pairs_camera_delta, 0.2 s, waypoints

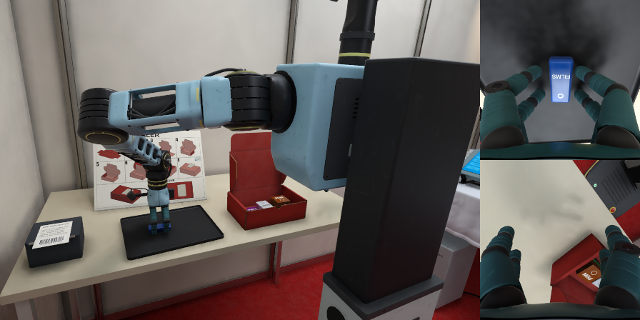R 317 83 1059, -4 96 29, -36 25 -90, 112, tips 18 -66 131, 19 66 131, -19 66 131, -19 -66 131. L -261 212 900, -4 96 28, -34 -28 90, 41, tips 19 26 131, 19 -31 131, -19 -29 131, -19 29 131. Base. Camera 1273, 4 -96 -28

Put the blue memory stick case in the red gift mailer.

R: position x=+0 y=+0 z=+0 grip=-1 thumb thumb_x=+0 thumb_y=+0 thumb_z=+0 index index_x=+0 index_y=+0 index_z=+0 middle middle_x=+0 middle_y=-1 middle_z=+0 ring ring_x=+0 ring_y=+0 ring_z=+0 | L: position x=+0 y=+2 z=+1 rotation rx=+0.2 ry=-0.1 rz=+0.1 grip=-10 thumb thumb_x=+0 thumb_y=-6 thumb_z=+0 index index_x=+0 index_y=+5 index_z=+0 middle middle_x=+0 middle_y=+5 middle_z=+0 ring ring_x=+0 ring_y=-5 ring_z=+0 | base forward=+0 left=+0 turn_left=+0.0
